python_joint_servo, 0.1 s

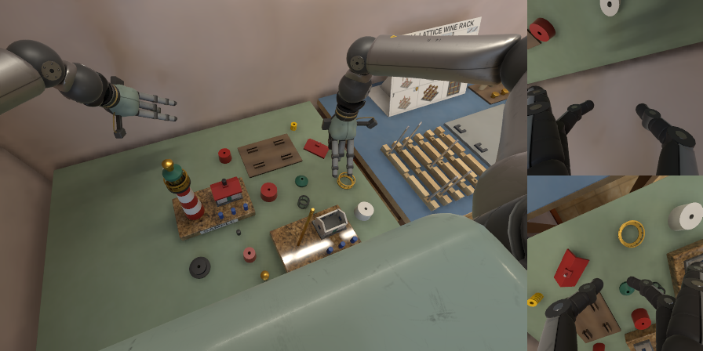R joints 92 60 -113 91 -72 4 -42, 494 -411 919, -8 2 -100, -95 29 8, 34, tips 0 -27 145, 23 101 131, 0 25 147, -23 102 129. L joints 90 29 -99 74 -49 -9 21, 763 115 1032, 51 -24 -83, 39 92 -2, 61, tips 0 40 145, 23 -98 133, 0 -39 147, -23 -96 135. Torso joints 821. Base. Head -21 57. Camera 121 -27 1534, 50 -19 -84, -36 -93 0
right.servo_j([1.608, 1.043, -1.969, 1.591, -1.256, 0.070, -0.732])
right.gripper.move(0.034)
right.move_thumb(0.000, -0.027, 0.145)
right.move_index(0.023, 0.101, 0.131)
right.move_middle(0.000, 0.025, 0.147)
right.move_ring(-0.023, 0.102, 0.129)
left.servo_j([1.577, 0.499, -1.734, 1.293, -0.852, -0.161, 0.371])
left.gripper.move(0.061)
left.move_thumb(0.000, 0.040, 0.145)
left.move_index(0.023, -0.098, 0.133)
left.move_middle(0.000, -0.039, 0.147)
left.move_ring(-0.023, -0.096, 0.135)
torso.move(0.821)
base.move(0.000, 0.000, 0.000)
head.move(-0.365, 0.999)

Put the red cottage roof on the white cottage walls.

right.servo_j([1.534, 0.942, -1.932, 1.357, -1.217, 0.122, -0.548])
right.move_index(0.023, 0.103, 0.128)
right.move_ring(-0.023, 0.102, 0.130)
left.servo_j([1.576, 0.498, -1.734, 1.290, -0.851, -0.160, 0.370])
left.move_index(0.023, -0.102, 0.130)
left.move_ring(-0.023, -0.100, 0.132)
